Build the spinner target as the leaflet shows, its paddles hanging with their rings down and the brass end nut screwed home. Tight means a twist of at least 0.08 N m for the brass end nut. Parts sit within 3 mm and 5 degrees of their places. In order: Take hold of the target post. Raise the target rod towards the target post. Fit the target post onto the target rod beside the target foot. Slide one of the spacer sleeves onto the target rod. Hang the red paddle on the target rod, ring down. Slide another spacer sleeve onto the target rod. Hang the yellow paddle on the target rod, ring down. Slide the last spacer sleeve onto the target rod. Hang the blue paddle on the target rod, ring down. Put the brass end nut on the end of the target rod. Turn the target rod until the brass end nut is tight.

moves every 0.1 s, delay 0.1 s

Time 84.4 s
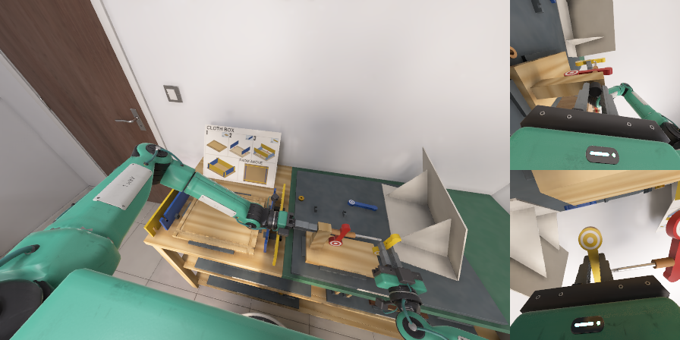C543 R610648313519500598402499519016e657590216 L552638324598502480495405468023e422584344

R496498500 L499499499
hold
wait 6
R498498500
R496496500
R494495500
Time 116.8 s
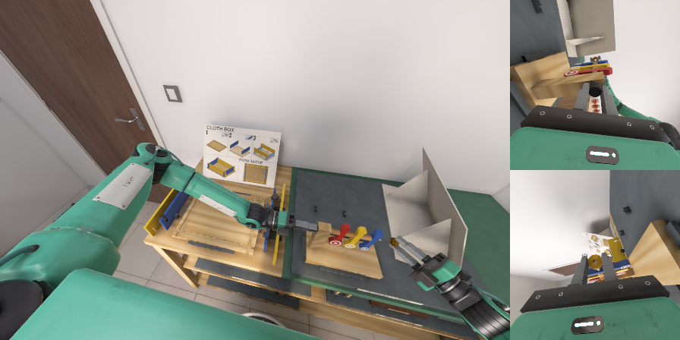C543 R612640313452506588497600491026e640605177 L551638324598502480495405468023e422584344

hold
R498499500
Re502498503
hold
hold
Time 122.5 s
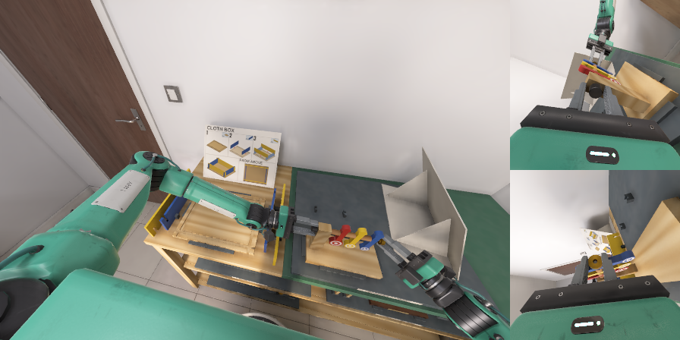C543 R603640315452507587497600491025e640608178 L552639325598501479490590457035e422586343

L499499499444500513500
R499498498500500500500 L499499500443500513500
R499497498 L499499500444499513500e510491503
R499497498500501500500 L499499499444500513500e503498501
L499499499443500513500e502501500
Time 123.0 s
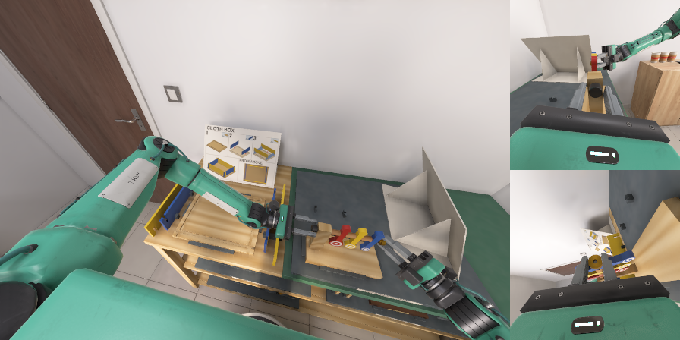C543 R603640314453507588498600491025e639607177 L552639325597501478478502403035e427580346

R499498499500501500500 L499499499444500513500e501501500
R499498499 L499499499444500513500e502501500
R499498498 L499500500444500514500e501501500
L499499500443500514500e501501500
L499499499443500514500e502501500
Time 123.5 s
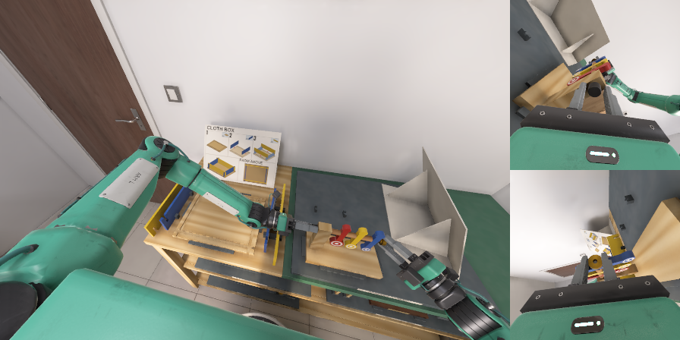C543 R603639314454508588498600490025e639607177 L552638325597500477489412455035e428580345

L499499499444500514500e501500500
R499498499501500500500 L499499499448500513500e503497501
L498499499468500508500
L499499499489500503500
hold
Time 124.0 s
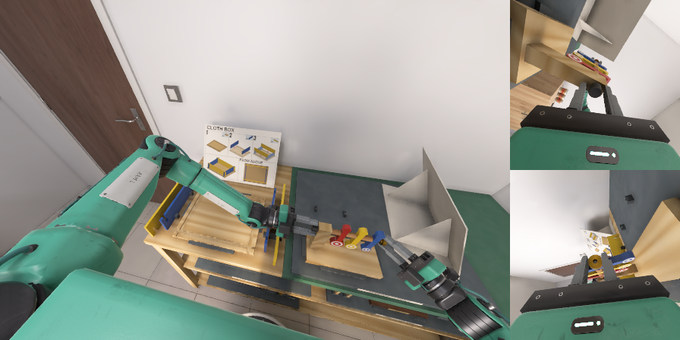C543 R603639314454507588498600491025e639607177 L552638325597499477508407535035e429579346

hold
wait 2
L499499499524500494483
L499499499547500488500
L498499499555500486500
L499499499554500486500e485520493
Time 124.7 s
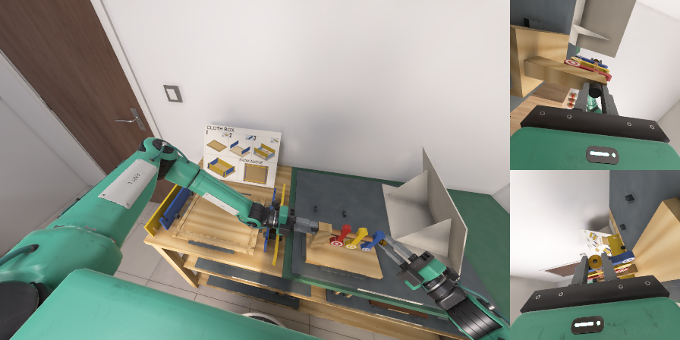C543 R603639314454507588499600491025e639607177 L552638325597500477498400490023e425584344

L499499499541500489492
L499499499526500493500
L499499499520500494500
L499499499519500494500
L499499499518500494500
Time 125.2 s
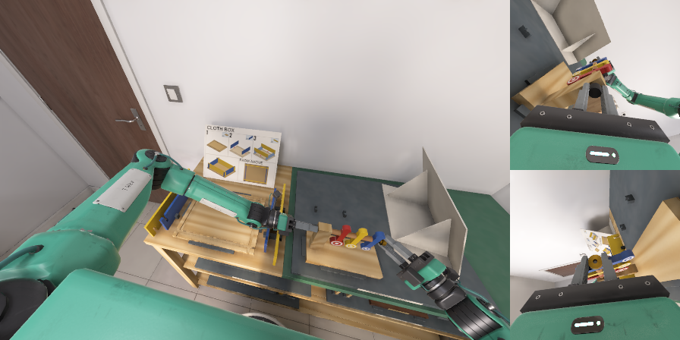C543 R603639314454507588499600491025e639607177 L552638325597500477485427434023e420590342

L499499499521501494500
L499499499534501491500
L499499499548501487500
L499499499555501485500
L499499499553501486500
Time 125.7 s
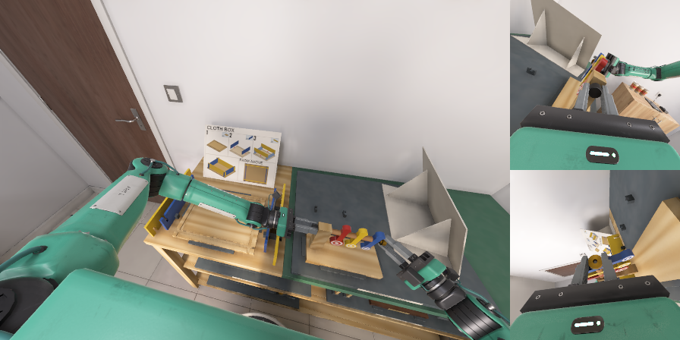C543 R603639314454507588499600491025e639607177 L552638325597500477477486404023e416598338

L499499499540501489500e498508496
L499499499526501493500e502499501
L499499499520501494500e502497502
L499499498519501495500
R499498499 L499499498518500495500e502497502
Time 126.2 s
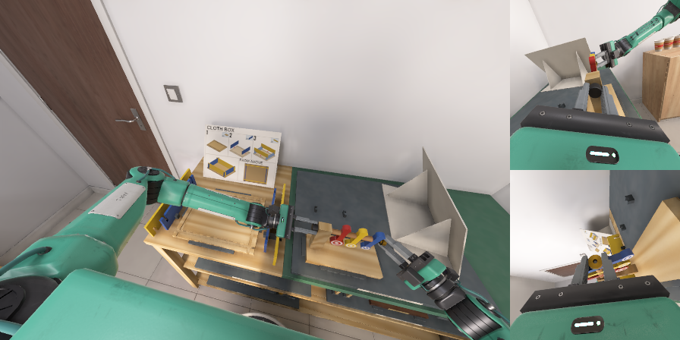C543 R603639314454507588498600491025e639607177 L552638325597499477480548415023e414601337

L498499498521500495500
L499499499535501492500e503496502
L499499499549501488500e502498501
L499499499555501486500e502498501
L499499499556501486500e502497502
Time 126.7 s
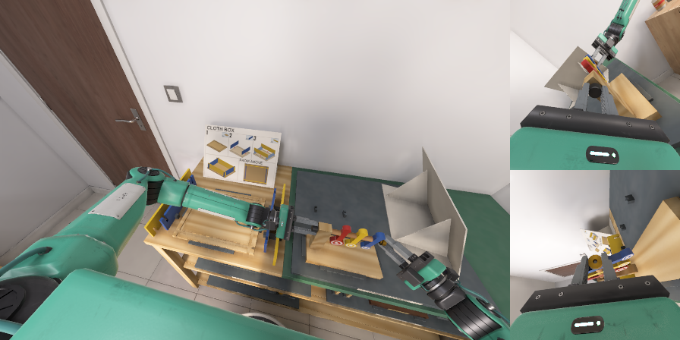C543 R603639314454507588498600491025e639607177 L552639325597499477492592463023e415601337

L499499499556500486500e502497502
L499499499556500486500e501498501
L499499499557500486500e502499501
L498498499553501486500e501499501
L498498499532501491500
